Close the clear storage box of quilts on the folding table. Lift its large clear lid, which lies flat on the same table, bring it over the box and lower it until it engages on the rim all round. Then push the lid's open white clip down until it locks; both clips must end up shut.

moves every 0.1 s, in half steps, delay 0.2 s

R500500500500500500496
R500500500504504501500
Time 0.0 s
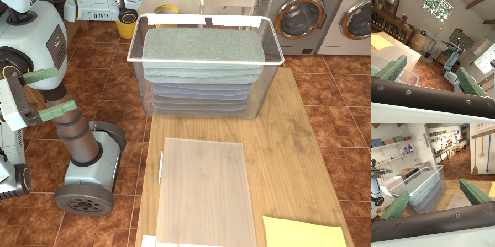C551 R434609359583507555555506417110e376678333 L455602473505507400406466493110e430665555

R502500498511508504493
R506500497520512507500
R510502498526518509493
R518508499528520511500
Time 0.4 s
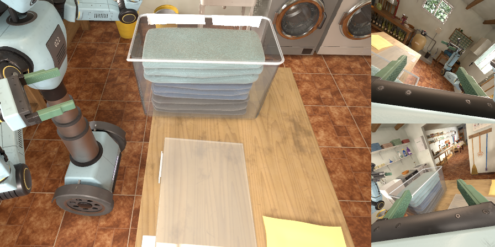C551 R434609359585506552551512415100e376679333 L455602473505507400406466493110e430665555

R530516499531520513494
R543528500531520513500
R555540502528520511494
R563554501528520511500
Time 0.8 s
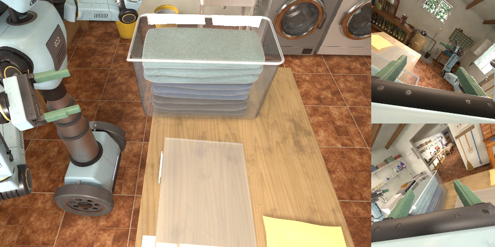C551 R439612359592503540536535414087e375682335 L455602473505507400406466493110e430665555

R565568498530520511495
R562580497530520511500
R558588493530520509500
R549596491530520509500
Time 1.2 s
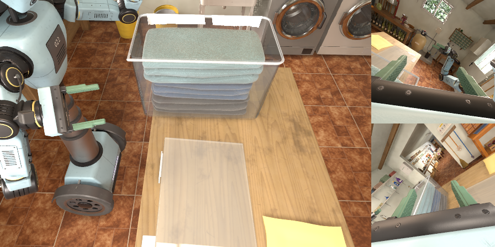C551 R453625359596503526520557420076e374691340 L455602473505507400406466493110e430665555

R541602488530520509500
R534604486532520506500
R527604483531522504497
R523606482531520504500
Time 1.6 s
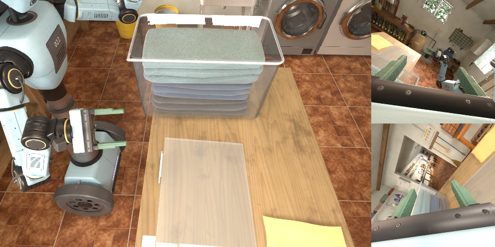C551 R463646357599505512505575434076e372706353 L455602473505507400406466493110e430665555

R519608480532520506500
R512610479532520506500
R508608478531520504500
R506608477531520502500
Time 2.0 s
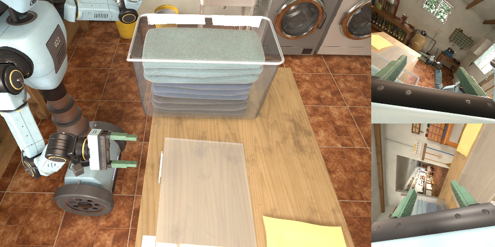C551 R467669352600507498493588454074e367718373 L455602473505507400406466493110e430665555

R506610477531520502500
R504610477533518504500
R502608477533518504500
R500596480529518503500
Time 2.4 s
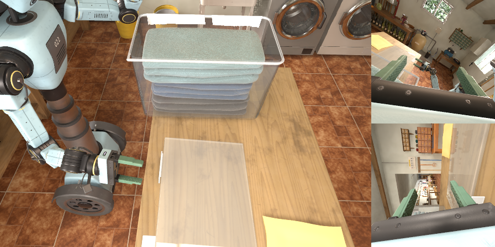C551 R468693347598511486486597478073e363724391 L455602473505507400406466493110e430665555

R499578484523514502500
R498548490514508501500
R499520496
hold
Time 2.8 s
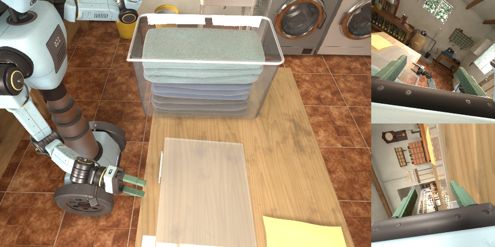C551 R468712343596516477483599499073e362725402 L455602473505507400406466493110e430665555

hold
hold
R504500499
R520510500e511498494
R541522501e525498491
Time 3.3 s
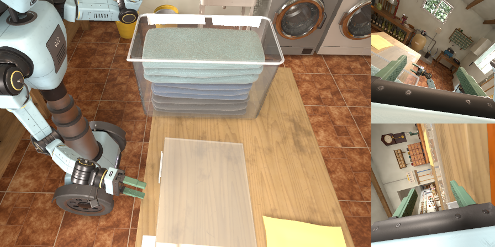C551 R468714343596517477483599500073e362725403 L455602473505507400406466493110e430665555

R555522498500500502500e539496491
R560516495e549494489
R557508491e548490485
R553502488e546488483
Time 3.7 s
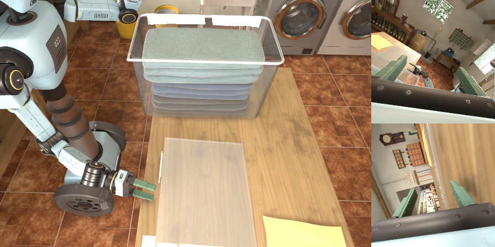C551 R478717343596517477482598500073e367725401 L455602473505507400406466493110e430665555

R550498487e544488484
R545500490
R528500495
hold
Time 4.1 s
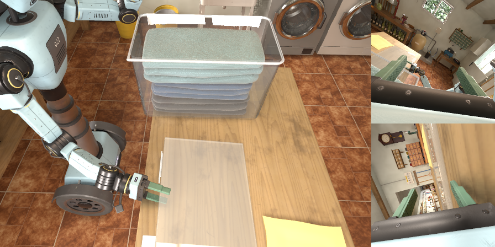C551 R490718340596517477482598500073e378722397 L455602473505507400406466493110e430665555

hold
R498500498500500500460
R500500498500500500460
R500500500500500500460
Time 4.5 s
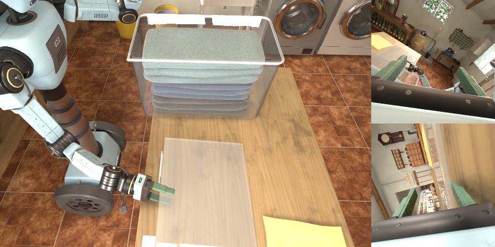C551 R492718340596517477482598500073e381721396 L455602473505507400406466493110e430665555

R500498500500500500460
R500498500500500500460
R500498500500500500472
hold
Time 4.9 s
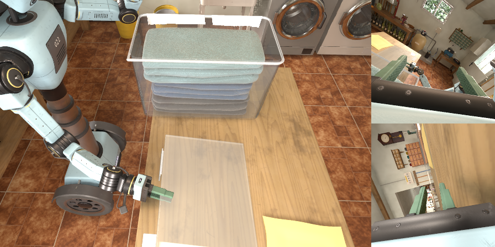C551 R492718340596517477482598500021e381721396 L455602473505507400406466493110e430665555

hold
hold
hold
R500472500502502491500
R500438500503502483500
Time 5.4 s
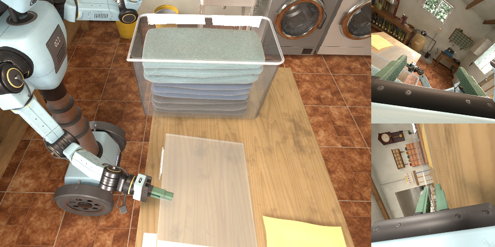C551 R492718340596517477482598499012e380721396 L455602473505507400406466493110e430665555

R502404500502500475500
R500388500499500472500
R500382498498500480500
R498384500500500490500
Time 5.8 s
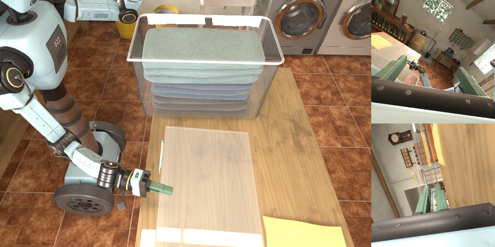C551 R492704340597506477494600501012e382721397 L455602473505507400406466493110e430665555

R500384500e548478495
R500386500
R500386498
R500386502
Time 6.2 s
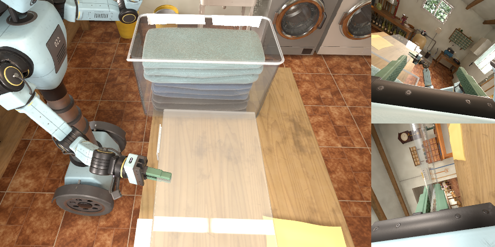C551 R492679339597501477499600502012e391717397 L455602473505507400406466493110e430665555

R501386506497498494500
R502388512497494494500
R506392523499488496500
R509396539499482496500
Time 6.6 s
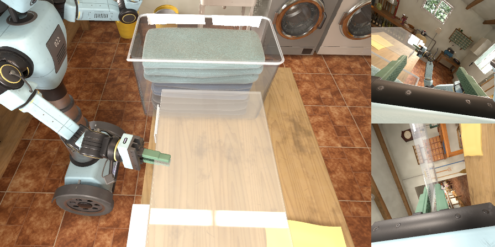C551 R492655340598501478499600501012e404709392 L455602473505507400406466493110e430665555

R515410558499474494500
R519430572499466494500
R522456577499464496500
R520474578499464496500
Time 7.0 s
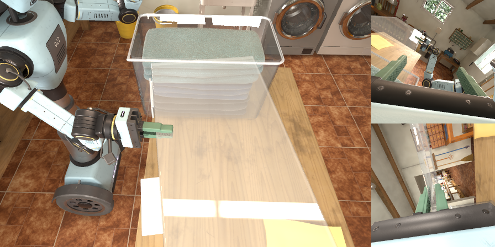C551 R495634350600500495500600501012e415697386 L455602473505507400406466493110e430665555

R521490582499464496500
R519498580500464498500
R519500580502464498500e511490518
R518500578502464498500e514488522
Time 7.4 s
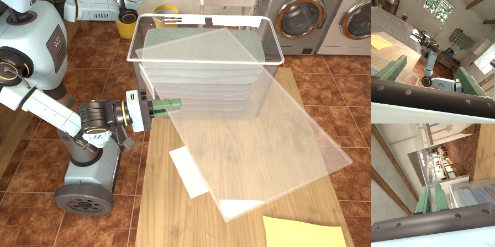C551 R500630368597500524500600501012e419692385 L455602473505507400406466493110e430665555

R518500578501466496500
R516500578501466496500
R516502576502464498500
R516500574500464498500
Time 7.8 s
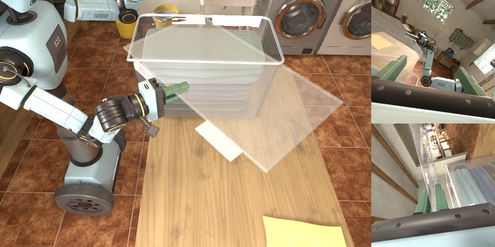C551 R504630385586499551501600501012e422689388 L455602473505507400406466493110e430665555

R514502577500464498500e518476521
R514500577502464498500e521472525
R514500577504464497500e520470521
R513500573502466500500e520466519
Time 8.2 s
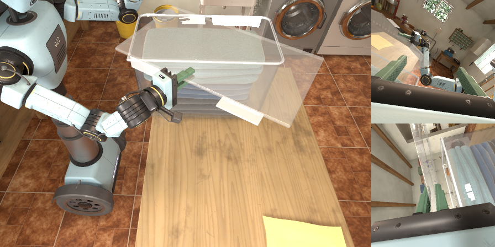C551 R508631403567500574500600500012e426684391 L455602473505507400406466493110e430665555

R513502573502466500500
R514500575502464498500
R515502572502464498500
R512506567502468500500
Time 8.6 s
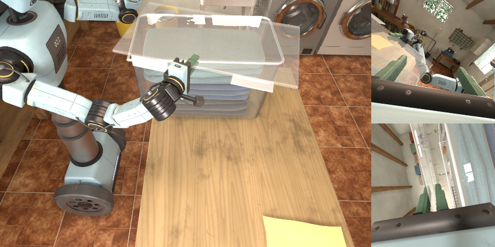C551 R511632419544499590500600501012e431675394 L455602473505507400406466493110e430665555

R508526543502480500500
R504544522502492500500
R503534504
R500510500504500501500
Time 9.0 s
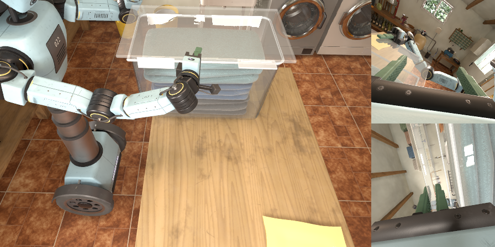C551 R513636431524500597501600500012e434665396 L455602473505507400406466493110e430665555

hold
hold
R502510502
R505520503502500498500
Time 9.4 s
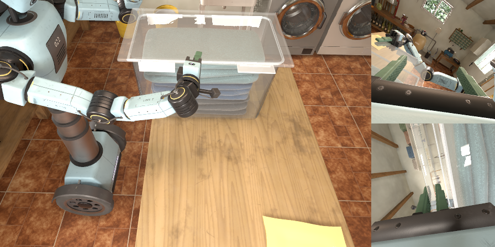C551 R513639432523499597500600501012e434667396 L455602473505507400406466493110e430665555

R505522503
R505520503502500498500
R504518501
R502514500
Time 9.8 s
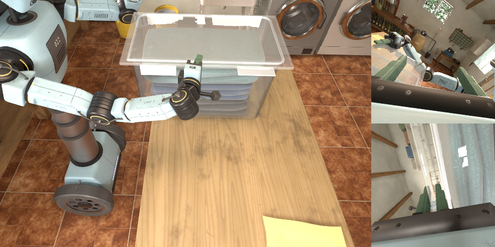C551 R514643432523499597501600500012e433668396 L455602473505507400406466493110e430665555

R500506500
R500502500500500500523
hold
hold
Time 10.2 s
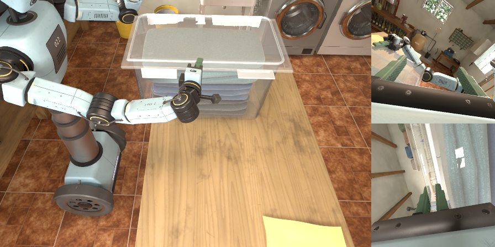C551 R515646432523500597501600500012e433669396 L455602473505507400406466493110e430665555

hold
R500502500498500500500
R502502487489508506500e498504500
R505502471477516510500e497504492
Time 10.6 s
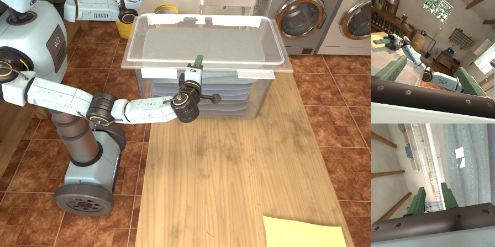C551 R515646432523500597501600500035e433669396 L455602473505507400406466493110e430665555

R509502452474520513500
R517500440474520513500
R520498445472520513500
R520496464472520513475
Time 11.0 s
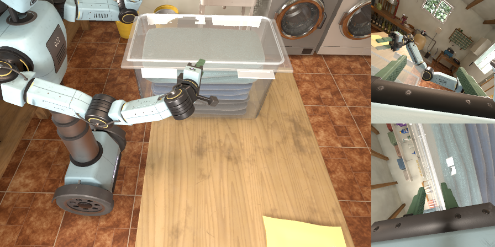C551 R516646425534517592492599485035e433669393 L455602473505507400406466493110e430665555

R519496482472520513500
R519494494472518513500
R514494501474520513500
R509500506476520513500
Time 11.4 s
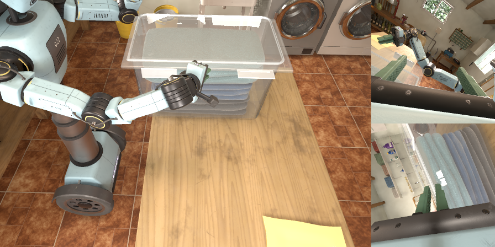C551 R521646418544540581479592466009e434662388 L455602473505507400406466493110e430665555

R505502515483512507500
R502500522
R501500528
R500500535e502506524
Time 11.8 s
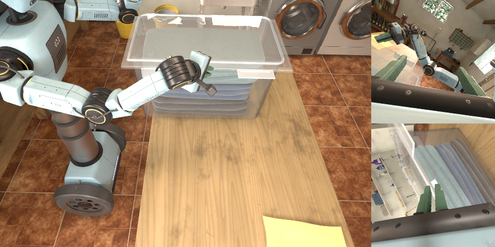C551 R523645420549554568469584456009e435658389 L455602473505507400406466493110e430665555

R499500539
R501500538
R501500530
R501500518
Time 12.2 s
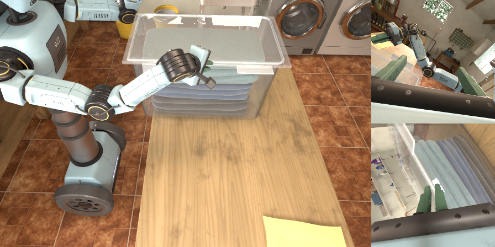C551 R523645427549554569469584456009e435659393 L455602473505507400406466493110e430665555

R500500510
hold
hold
hold
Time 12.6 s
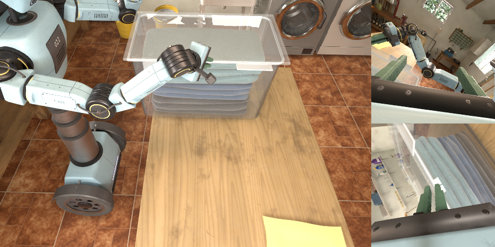C551 R523645431549554569469584456010e436659396 L455602473505507400406466493110e430665555

R499500506
R499500514
R499500516
R500500512
R501500508
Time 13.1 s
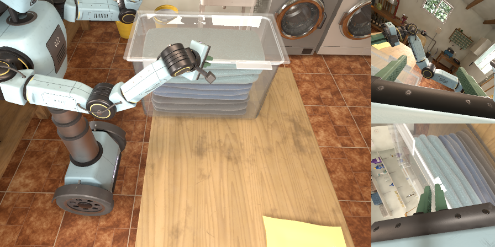C551 R523645433549554569469584456009e436659396 L455602473505507400406466493110e430665555

R501500506
R499500504
R500502502500500500540
R500504500
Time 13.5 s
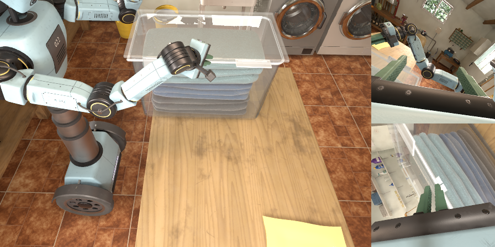C551 R523645434549554569469584456009e436659397 L455602473505507400406466493110e430665555

R500506500
R500512500
R500518500
R500520502
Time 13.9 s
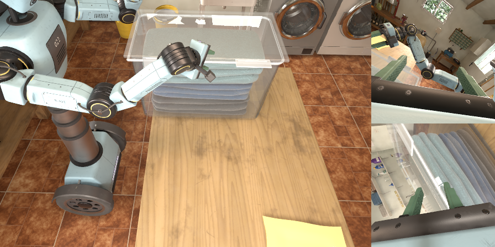C551 R523646435549554569469584456049e436660397 L455602473505507400406466493110e430665555

R501520504
R501518504
R500516502
R500518502
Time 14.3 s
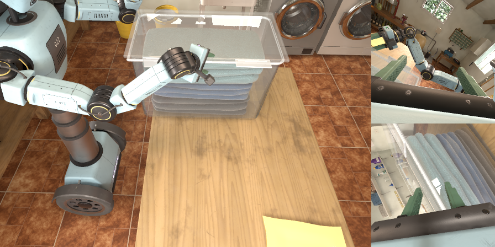C551 R523650435549553569470585457050e435663397 L455602473505507400406466493110e430665555

hold
hold
R501492492500506502500
R504470479504514497494e500500500
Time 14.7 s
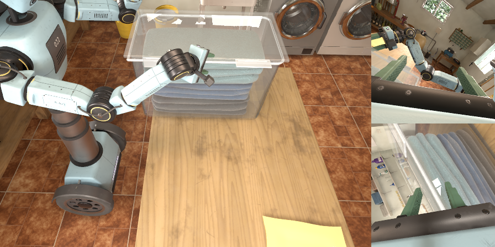C551 R523650435550552569471586457051e435664397 L455602473505507400406466493110e430665555

R511454470507518495500
R518458474507520495484
R533468482507522493500
R550478487507522493479
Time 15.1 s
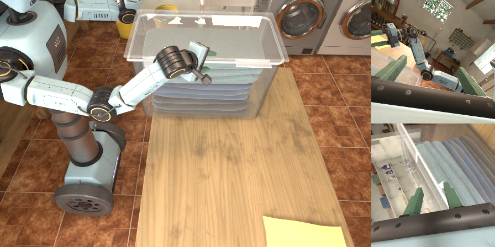C551 R524643430558548566469588464038e435664397 L455602473505507400406466493110e430665555

R559482489507522495500
R562486493507522495485
R567496498507520493500
R569510501505514495500
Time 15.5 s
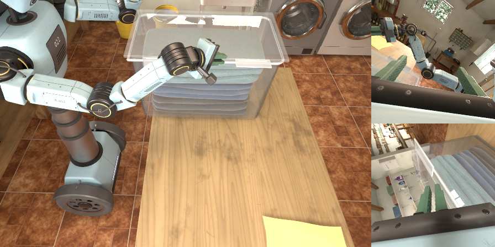C551 R535638427571542557468591474002e436660397 L455602473505507400406466493110e430665555

R560520503504508497500
R546522506
R523514506
R507504503
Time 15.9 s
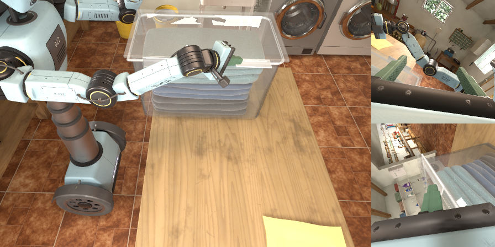C551 R549641428576538552468593480000e437649400 L455602473505507400406466493110e430665555

hold
hold
R500514500498500500500
R502528500
